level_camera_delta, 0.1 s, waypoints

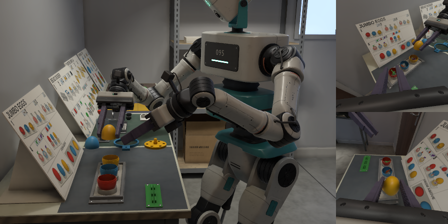R -197 397 1279, -9 63 -77, -99 0 11, 51. L -104 338 1052, -74 57 36, 44 0 90, 25. Base. Camera 1325, 0 24 97, 100 -1 0

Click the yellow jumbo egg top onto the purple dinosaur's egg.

R506504479499500500496 L499500501500500500500 B500500500
